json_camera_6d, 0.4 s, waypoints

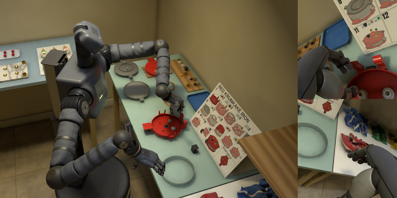R -4 296 1305, -4 75 66, 100 4 1, 96, tips 15 -12 123, 21 106 124, 4 106 125, -13 107 122, -28 104 102. L 155 75 1753, -4 75 66, -80 37 -47, 34, tips 15 -22 124, 24 -72 125, 6 -71 125, -10 -41 65, -21 -39 59. Base. Camera 1295, 4 -75 -66
{"right": {"position": [-0.004, 0.296, 1.305], "rotation": [0.015, -0.659, 0.752, 0.999, 0.037, 0.013], "gripper": 0.096, "thumb": [0.015, -0.012, 0.123], "index": [0.021, 0.106, 0.124], "middle": [0.004, 0.106, 0.125], "ring": [-0.013, 0.107, 0.122], "little": [-0.028, 0.104, 0.102]}, "left": {"position": [0.155, 0.075, 1.753], "rotation": [0.592, 0.545, -0.593, -0.805, 0.368, -0.466], "gripper": 0.034, "thumb": [0.015, -0.022, 0.124], "index": [0.024, -0.072, 0.125], "middle": [0.006, -0.071, 0.125], "ring": [-0.010, -0.041, 0.065], "little": [-0.021, -0.039, 0.059]}, "base": [0.000, 0.000, 0.000]}

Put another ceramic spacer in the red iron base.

{"right": {"position": [-0.004, 0.295, 1.306], "rotation": [0.014, -0.658, 0.753, 0.999, 0.037, 0.013], "gripper": 0.096, "thumb": [0.015, -0.012, 0.123], "index": [0.021, 0.106, 0.124], "middle": [0.004, 0.106, 0.125], "ring": [-0.013, 0.107, 0.122], "little": [-0.028, 0.104, 0.102]}, "left": {"position": [0.178, -0.018, 1.861], "rotation": [0.642, 0.523, -0.561, -0.766, 0.402, -0.502], "gripper": 0.034, "thumb": [0.015, -0.022, 0.124], "index": [0.024, -0.072, 0.125], "middle": [0.007, -0.072, 0.125], "ring": [-0.010, -0.040, 0.066], "little": [-0.021, -0.039, 0.059]}, "base": [0.000, 0.000, 0.000]}
